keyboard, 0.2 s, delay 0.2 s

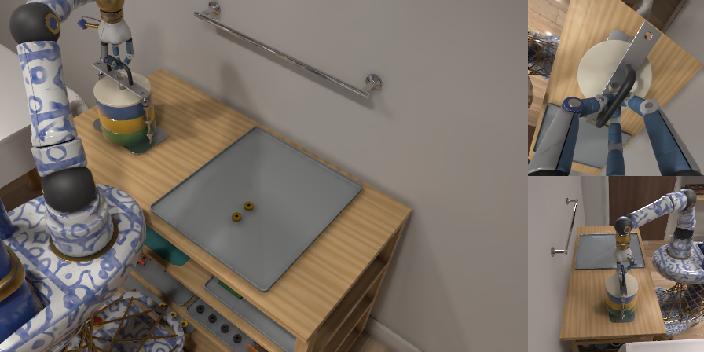R -374 865 1280, -3 100 2, 63 0 78, 0, tips 0 -11 144, 6 1 145, -5 1 145. Base. Camera 1121, 4 71 70, 100 -5 0

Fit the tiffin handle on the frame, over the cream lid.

> a1 f7 w1 k1 l1
